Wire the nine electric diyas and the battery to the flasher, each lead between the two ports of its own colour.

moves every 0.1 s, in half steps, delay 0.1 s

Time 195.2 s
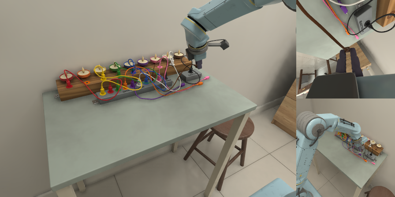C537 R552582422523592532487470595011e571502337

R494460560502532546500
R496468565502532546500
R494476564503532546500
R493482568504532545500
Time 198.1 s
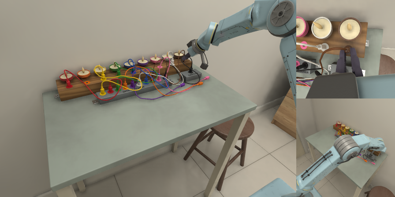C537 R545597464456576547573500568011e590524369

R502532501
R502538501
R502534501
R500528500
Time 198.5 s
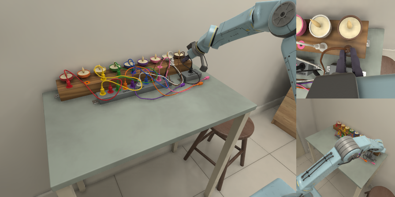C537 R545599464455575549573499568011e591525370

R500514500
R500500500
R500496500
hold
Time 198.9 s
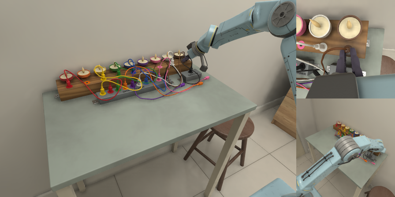C537 R545599464456576548573500568011e590525369

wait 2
R500496500500500500510
R500496500500500500504
R501494498496500494500
R501490496484500485500
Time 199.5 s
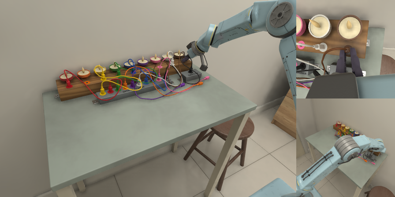C537 R545599464457577547573500568011e588525369

R503482493475500477500
R506472490470500473500
R510462487470500471500
R511462487472500474500
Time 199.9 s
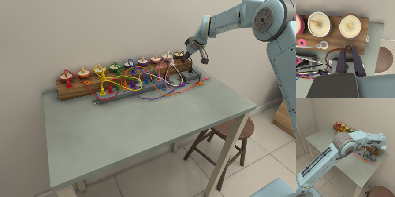C537 R546595463471591531573500568015e577528370

R513448484479498477503
R516436481488492480500
R519436478495480481500
R526446476496466473500
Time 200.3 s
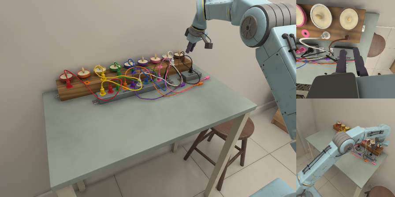C537 R549582459485597519570497572018e574528370

R528462472496458466500
R530472467495456464500
R535482464495456464500
R537494461497456464500
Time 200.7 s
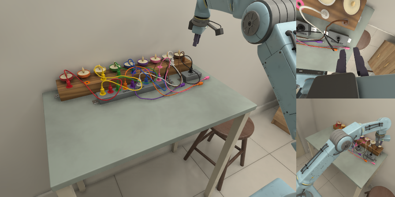C537 R554575454502599514546486588018e572526367

R535508460497456464500
R532520463497456464500
R527532470495456464500
R524538477497456464500
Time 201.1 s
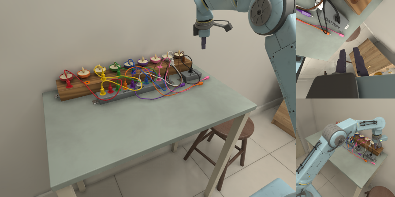C537 R563577445526595517506481598018e570516357

R519544484497456464500
R515548489496456466500
R513550494497456464500
R511550498497456464500e467506491
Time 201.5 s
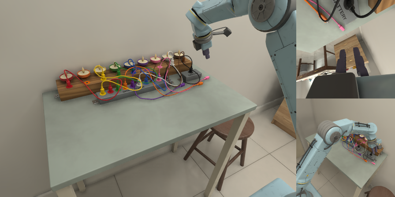C537 R567587441543587526468488594018e566515354

R509550499495460468500
R508546501497470475500
R506540502499482485500
R501532503
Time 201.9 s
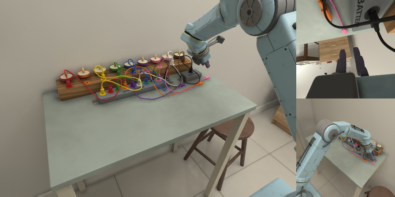C537 R569597441552577536443500582018e560518354

R504520501
R504510501500500500500
R500502500
hold
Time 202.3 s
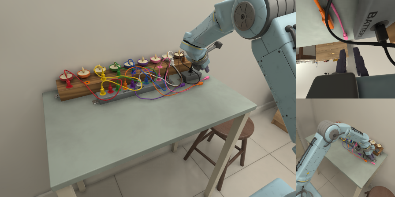C537 R569601442552576538441500581018e560519355

hold
R510510506495502509482
R522520515487502516500
R528528517483502521500
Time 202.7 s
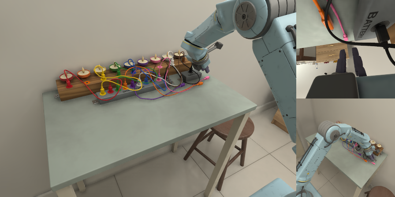C537 R571603443548581534442501582004e564519358

R519532512485500522500
R513530510490500513500
R509526505
R504520501
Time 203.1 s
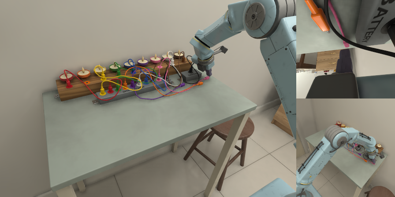C537 R574608445540588527442501582000e570521362

R504516500
R507510494
R510508485
R514508475
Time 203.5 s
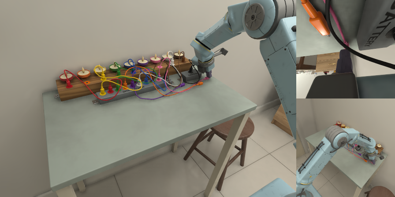C537 R575610445539588528442500582000e570522363

R515510472
R515510473
R513508477
R510500485
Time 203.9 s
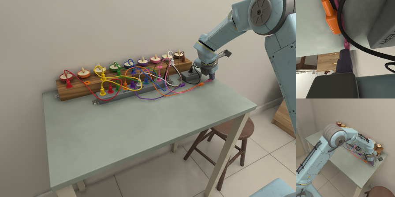C537 R578610439539588528442500582000e571518359

R505490493499500497512
R498480495505498491500
R489476489514494482500
R479480481520492471500
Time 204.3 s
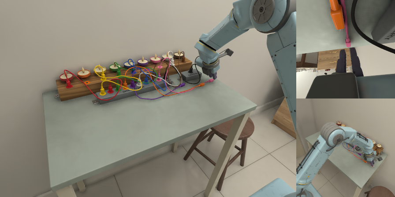C537 R577607437544584532441500581018e568516356

R475484475523490468500
R475488475522490472500
R482490480518492477500
R491496490510496487500
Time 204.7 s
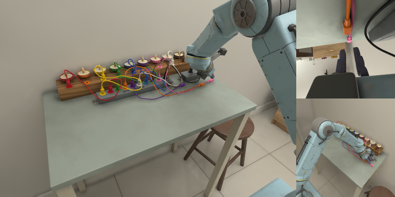C537 R573604433557567548436500577018e554516347

hold
R500500500
hold
hold
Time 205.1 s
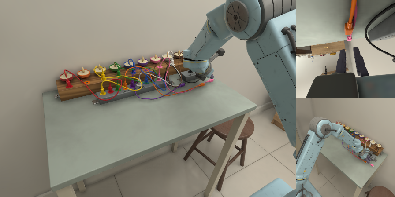C537 R572603432558565549435501576018e552516346

hold
R511510511500500500503
R522520521
R525526525
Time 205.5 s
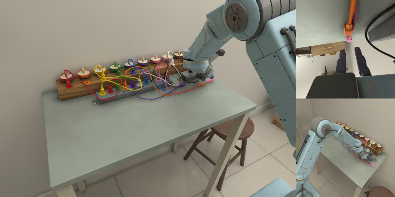C537 R575606434558565549435501576021e552518349

R520524521501500498500
R514522514
R510518508
R507514505
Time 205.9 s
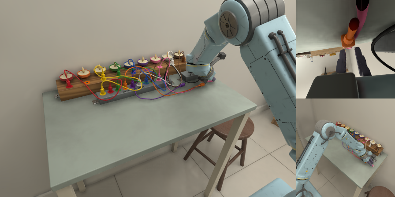C537 R578610438559564549435501576021e552522353

R503510503
R502506501
hold
hold
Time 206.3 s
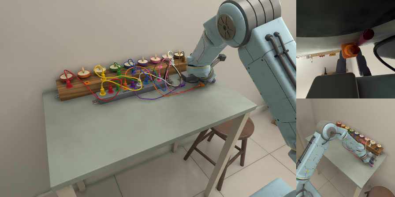C537 R578612438559564549435501576021e552522354

R500500500500500500479
hold
hold
hold
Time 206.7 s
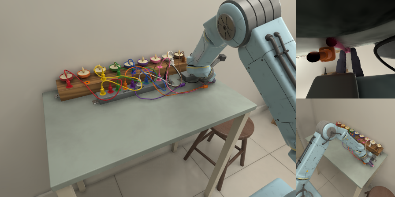C537 R578612438559564549435501576011e552522354

hold
hold
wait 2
R498484499499502502500
R498468499499506508500
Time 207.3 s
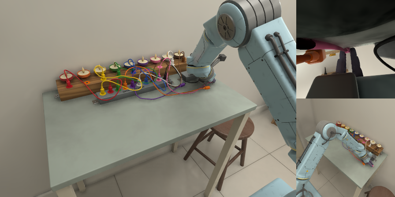C537 R578612438559564549435501576011e552522354

R494448500502514522500
R487438501503524536500
R478430500503530542500
R470432501502532544500
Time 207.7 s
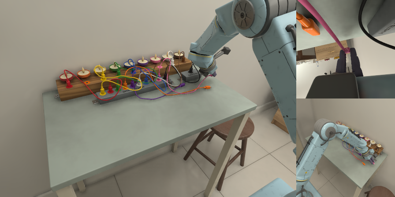C537 R577602438553573544445491583011e560515351

R461436502502532546500
R454440503503532546500
R447446505503532546500
R440452505502532546500
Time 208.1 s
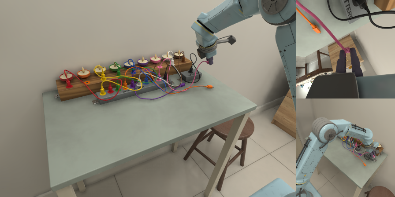C537 R569588438535587534472475593011e570509349

R436458505502532546500
R431464506504532545500
R428470509504532545500
R425476510503532546500
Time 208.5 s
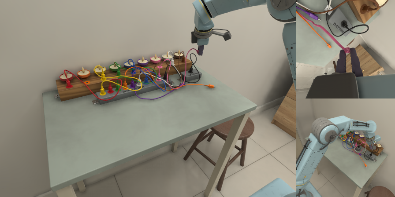C537 R553577440509595531509469594011e573509349

R422484513503532546500
R422490513503532546500
R421502515503532546500
R425510516503532546500
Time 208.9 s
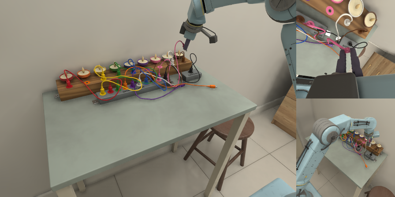C537 R538574442487594533538474589011e572510350

R427524517503532546500
R433534519504530545500
R444546517504528540500
R457552516502524533500
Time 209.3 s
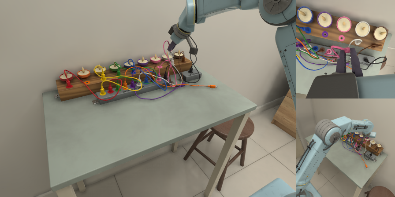C537 R520580446463583542567493574011e571513354

R472548511503514520500
R484540509
R492528505
R495522502
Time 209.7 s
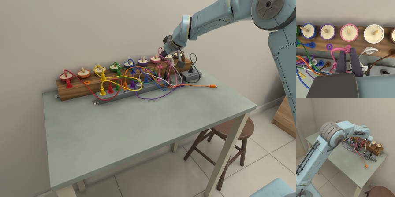C537 R515589448457577547574501567011e571516357

hold
R500502500
hold
hold
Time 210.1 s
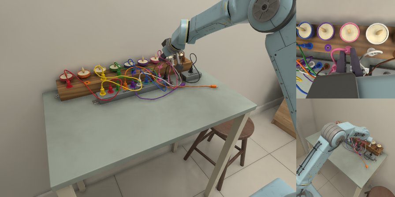C537 R514591449457577546574500568011e570517358

R498512499
R496522499502500501500
R498524499
R500518500
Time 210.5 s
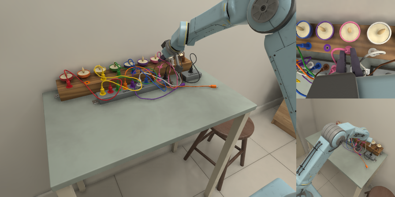C537 R514594448457577547574500568011e570519360

R500518500
R500518500
R501518498
R501526498
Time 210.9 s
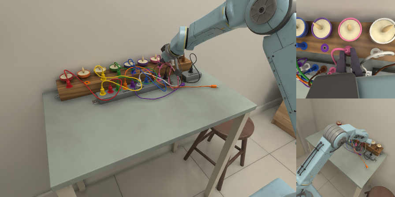C537 R514597448457576548574500568011e571519361

R500532500
R500538500
R500538500
R500528500
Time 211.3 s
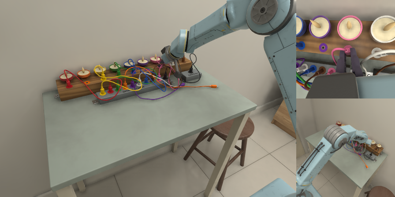C537 R514599448456575549574499568011e572520362

R500514500
R500500500
R500498500
hold
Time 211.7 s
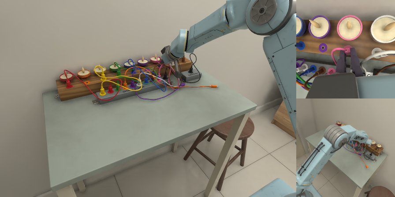C537 R514599448457577547574500568011e571520361

hold
R501498498500500500510
R501498498500500500504
hold
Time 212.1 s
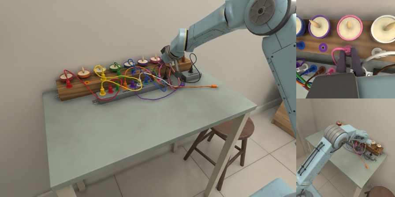C537 R514599448457577547574500568016e571520361

hold
R500498500494500493500
R501494498482498485500
R500486494475498477500
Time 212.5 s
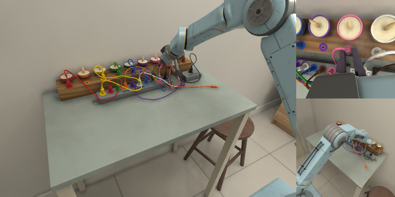C537 R514599448459580544574500568015e569520361

R505480493470500471500
R506470490470502471500
R511456487472502474500
R517442483479498477503
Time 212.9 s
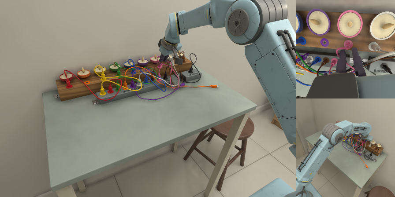C537 R516592446479595523574500568015e558525361

R525432480488492482500
R540434475491484479500
R557444470490474470500
R566460468487468461500
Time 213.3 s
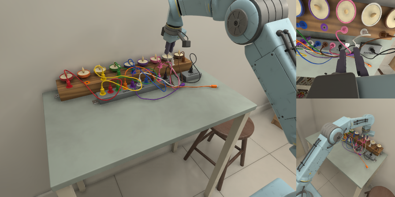C537 R524578441494599514565493576018e559523358

R575474467486466458500
R578488466486466458500
R581498463488466459500
R578510464488466459500
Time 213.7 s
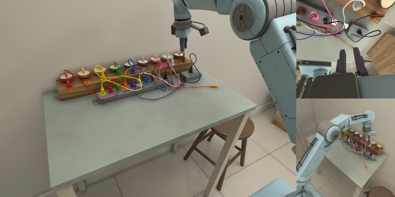C537 R541574433522597507541485590018e560518354

R578518466486466458500
R574530469486466458500
R570540469486464458500
R561550474488464459500e480494479
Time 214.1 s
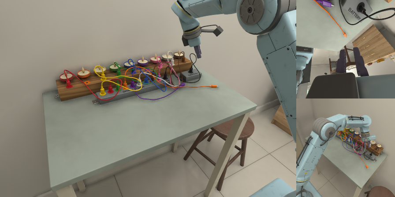C537 R557580426549587507512486598018e559514349

R554562478488466459500
R543568484487468461500
R533570491487468461500
R523564496491474469500
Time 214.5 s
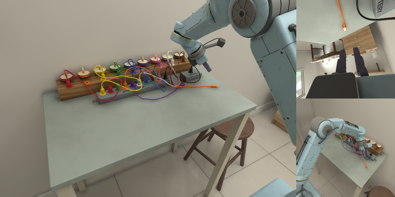C537 R566592423567573513487494599018e555515348

R514554497495484481500
R511538498497492492500
R504528500
R502518501
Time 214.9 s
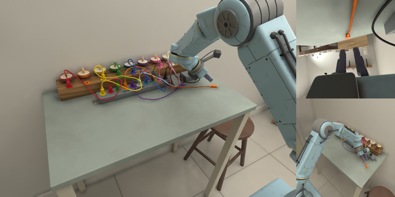C537 R569603423575564518476501597018e549521350

hold
hold
R500500500
hold
R507504503500508500500
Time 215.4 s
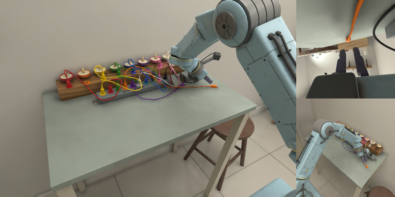C537 R569604423574564518476501597018e549521351

R521512506500520500500
R529520509500528500500
R528524506500530500500
R522524504500524500500
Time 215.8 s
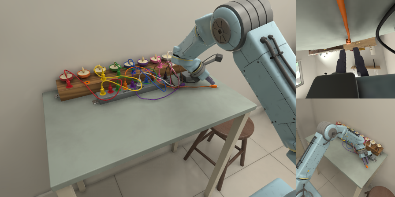C537 R574608424577564504494500600018e550527357

R514520503
R508514501
R504512500
R502508501
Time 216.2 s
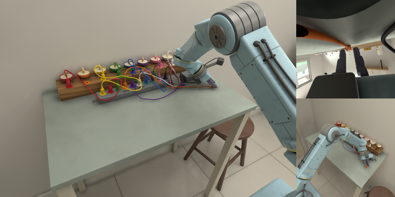C537 R577611424577564501499500600018e550530359

hold
hold
R500502500500500500482
hold
R500500500
